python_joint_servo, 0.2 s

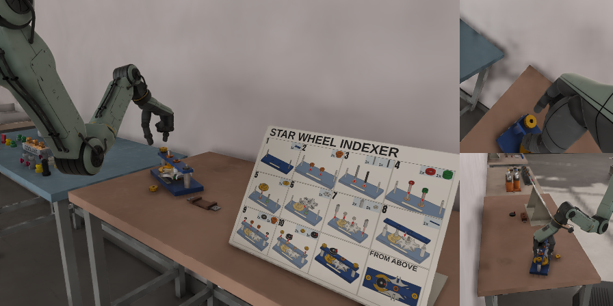R joints -49 24 104 -17 -94 22, 514 432 137, 0 0 -100, 94 35 0, 28, tips 19 24 148, 21 90 151, 8 52 89, -13 48 79. Torso joints 677. Base. Camera 107 -821 442, 47 84 -27, 87 -49 -1
arm.servo_j([-0.850, 0.422, 1.815, -0.291, -1.648, 0.386])
arm.gripper.move(0.028)
arm.move_thumb(0.019, 0.024, 0.148)
arm.move_index(0.021, 0.090, 0.151)
arm.move_middle(0.008, 0.052, 0.089)
arm.move_ring(-0.013, 0.048, 0.079)
torso.move(0.677)
base.move(0.000, 0.000, 0.000)

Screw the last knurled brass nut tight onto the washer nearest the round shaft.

arm.servo_j([-0.800, 0.336, 1.955, -0.182, -1.670, 0.232])
arm.gripper.move(0.026)
arm.move_index(0.020, 0.088, 0.151)
arm.move_middle(0.008, 0.052, 0.090)
